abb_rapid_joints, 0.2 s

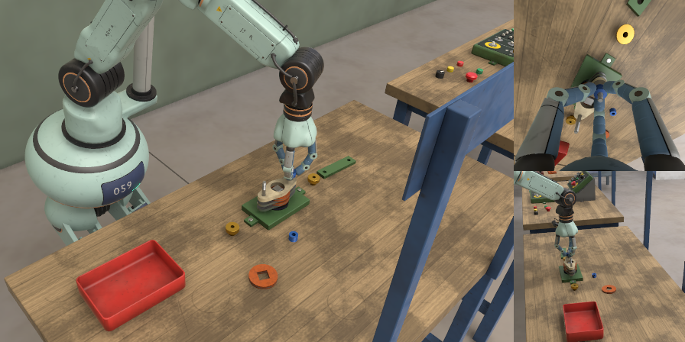R joints -15 21 90 -3 58 24, 487 133 86, 0 1 -100, 99 -14 0, 14, tips 0 -14 146, 14 7 147, -14 8 147. Torso joints 190. Base. Camera 971 -649 791, -47 63 -61, 78 62 5
MoveAbsJ [-15.0,20.7,90.5,-2.7,58.3,24.1], vmax, fine, tool0;
g_MoveTo 14.2;
Set_thumb [0.0,-14.0,145.9];
Set_index [14.1,7.0,146.6];
Set_middle [-13.6,7.6,146.6];
Set_torso [190.0];
Set_base [0.0,0.0,0.0];

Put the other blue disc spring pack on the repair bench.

MoveAbsJ [-15.1,19.3,88.4,-2.7,61.9,24.0], vmax, fine, tool0;
g_MoveTo 0.0;
Set_thumb [0.0,-6.3,142.2];
Set_index [2.1,1.2,140.7];
Set_middle [-1.8,1.8,140.6];
Set_base [-0.1,0.0,0.0];
